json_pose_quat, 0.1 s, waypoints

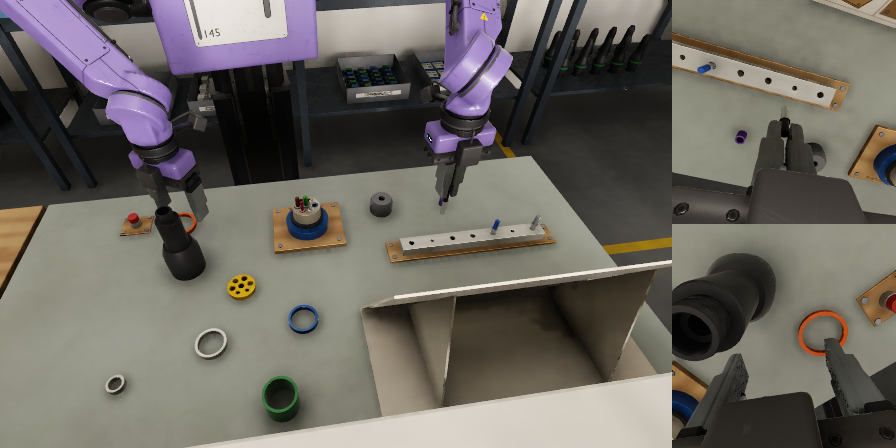R 456 -165 91, 0 0 -100, -58 -82 0, 74. L 580 294 142, 1 0 -100, -1 -100 0, 7. Base. Camera 1044 -5 601, -67 15 -72, 23 97 -2
{"right": {"position": [0.456, -0.165, 0.091], "rotation": [0.001, -0.953, 0.302, 0.000], "gripper": 0.074}, "left": {"position": [0.580, 0.294, 0.142], "rotation": [0.001, 1.000, -0.005, 0.005], "gripper": 0.007}, "base": [0.000, 0.000, 0.000]}

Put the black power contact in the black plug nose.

{"right": {"rotation": [0.002, -0.953, 0.303, -0.001]}, "left": {"position": [0.534, 0.201, 0.179], "rotation": [0.001, 1.000, 0.001, 0.000], "gripper": 0.000}, "base": [0.001, 0.000, 0.000]}
